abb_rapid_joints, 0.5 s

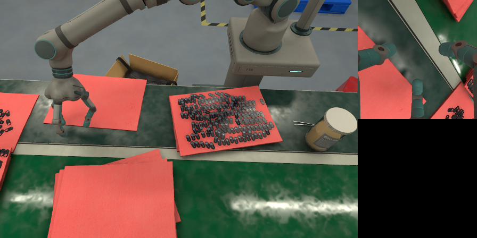R joints 67 63 4 44 34 58 -19, 400 -709 59, 53 -3 -85, 36 -90 26, 81, tips 0 -50 179, 43 25 179, -44 25 179. Camera 813 -339 791, -53 2 -85, -2 100 3
MoveAbsJ [67.3,62.7,4.3,44.5,34.0,58.2,-18.7], vmax, fine, tool0;
g_MoveTo 80.6;
Set_thumb [0.0,-49.6,179.1];
Set_index [43.4,25.0,179.0];
Set_middle [-43.9,25.2,179.0];

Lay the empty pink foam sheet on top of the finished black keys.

MoveAbsJ [78.3,55.1,9.2,52.8,50.0,60.9,-39.1], vmax, fine, tool0;
g_MoveTo 42.4;
Set_thumb [0.0,-28.1,175.6];
Set_index [22.6,13.5,174.6];
Set_middle [-22.9,13.6,174.6];
